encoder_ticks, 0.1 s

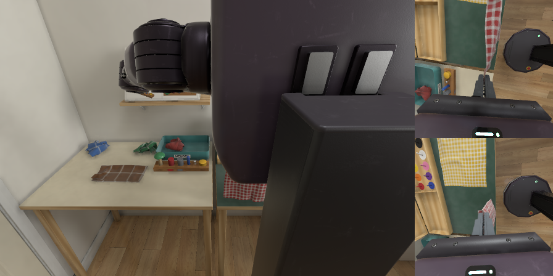R joints -8 29 -42 129 38 -98 100, 344 -131 1039, 21 -3 -98, -98 -3 -21, 2. L joints 74 35 -98 126 -79 -33 91, 341 81 1061, 21 -6 -97, -98 -4 -21, 2. Torso joints 944. Base. Camera -278 141 1482, 88 4 -48, 3 -100 -2
1958,2374,1565,3515,2478,936,3186,2,2893,2451,929,3486,1146,1671,3078,2,944,0,0,2048

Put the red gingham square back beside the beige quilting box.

1927,2334,1612,3486,2419,966,3190,1,2907,2449,891,3459,1194,1672,3046,0,943,0,0,2048
